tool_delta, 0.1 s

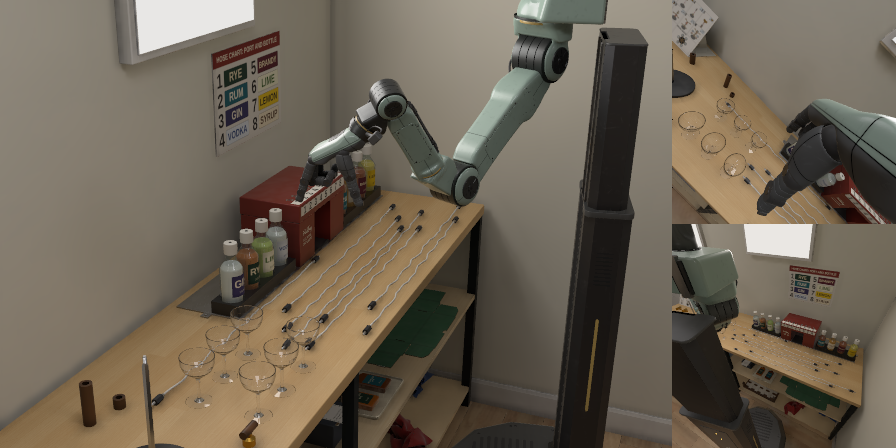R -14 697 1939, -1 100 3, -98 -2 19, 81, tips 20 -12 148, 20 122 149, 8 53 90, -14 48 80. Base. Camera 1125, 0 37 93, 100 0 0

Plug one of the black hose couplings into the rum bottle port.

R456516517498494501495t500502501i500498501m500499500r500500500 B500500500
